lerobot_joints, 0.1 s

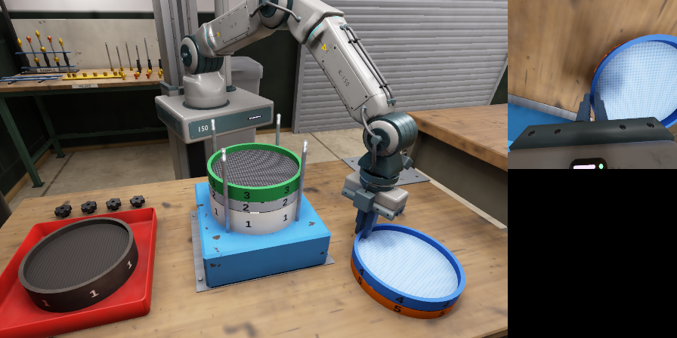R joints -7 64 -3 68 2 48 -91, 702 62 51, 0 -1 -100, 100 10 0, 6. Torso joints 545. Base. Camera 943 -386 461, -72 48 -50, 55 83 1
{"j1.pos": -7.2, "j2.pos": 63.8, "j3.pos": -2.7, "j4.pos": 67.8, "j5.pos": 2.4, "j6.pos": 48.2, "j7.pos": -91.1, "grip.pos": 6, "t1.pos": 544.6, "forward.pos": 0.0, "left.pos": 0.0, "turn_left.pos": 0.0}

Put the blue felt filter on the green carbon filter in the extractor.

{"j1.pos": -7.3, "j2.pos": 63.3, "j3.pos": -2.7, "j4.pos": 68.1, "j5.pos": 2.4, "j6.pos": 48.5, "j7.pos": -91.0, "grip.pos": 0, "t1.pos": 544.7, "forward.pos": -0.1, "left.pos": 0.0, "turn_left.pos": 0.0}
